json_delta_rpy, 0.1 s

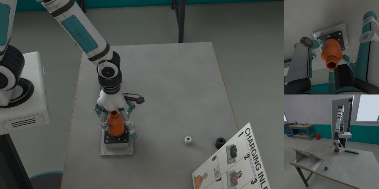R 379 -83 117, 0 0 -100, -100 -8 0, 68, tips 0 -42 147, 106 -35 135, 24 34 147, -25 34 147, -104 -34 137. Base. Camera 262 -932 1035, 18 70 -69, 96 -28 -3

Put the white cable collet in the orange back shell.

{"arm": {"position": {"x": 1.0, "y": -0.1, "z": 16.3}, "rotation": {"roll": 0.1, "pitch": -0.3, "yaw": 0.5}, "grip": 0.42, "middle": {"middle_x": -0.5, "middle_y": -1.3, "middle_z": 0.0}, "ring": {"ring_x": 0.9, "ring_y": -0.9, "ring_z": 0.0}, "little": {"little_x": -2.5, "little_y": -1.1, "little_z": -2.5}}}
